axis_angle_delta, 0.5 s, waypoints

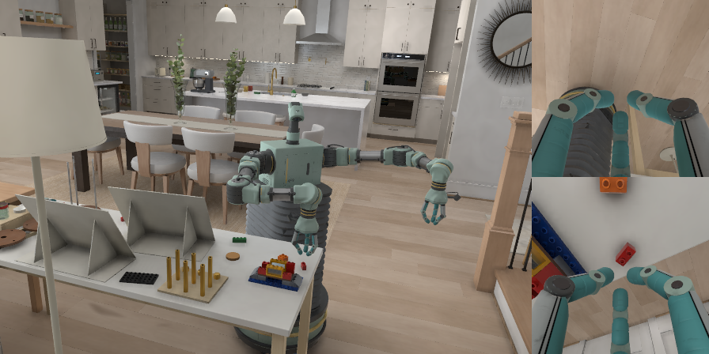R 520 -204 84, 1 -1 -100, 20 98 -1, 18, tips 0 -17 147, 15 9 147, -15 9 147. L 585 415 149, 0 -1 -100, 100 1 0, 18, tips 0 17 146, 14 -8 147, -15 -8 146. Base. Camera 1748 -1029 833, -85 44 -29, 45 89 5

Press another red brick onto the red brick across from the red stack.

right position: -0.6 1.2 -1.9; rotation: 0.05 0.02 -1.00 6.8; gripper: 1.8; thumb: 0.0 0.0 0.0; index: 0.0 0.0 0.0; middle: 0.0 0.0 0.0
left position: 0.0 0.0 0.0; gripper: 1.8; thumb: 0.0 0.0 0.0; index: 0.0 0.0 0.0; middle: 0.0 0.0 0.0
base: 0.0 0.0 0.0
